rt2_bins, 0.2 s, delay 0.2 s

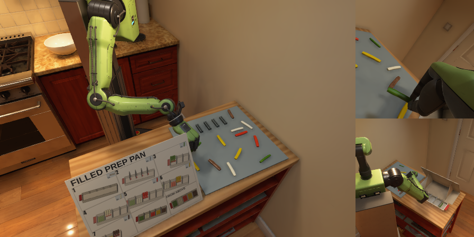R 476 -433 96, 16 -12 -98, 80 -57 20, 0, tips 15 37 124, 16 54 126, 7 44 65, -10 42 57. Base. Camera 508 -1004 830, -12 71 -69, 99 16 -1

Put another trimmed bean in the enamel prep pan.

0 117 125 130 124 120 154 255 128 128 128 128 128 128 128 128 128 128 128 128 128 128 128
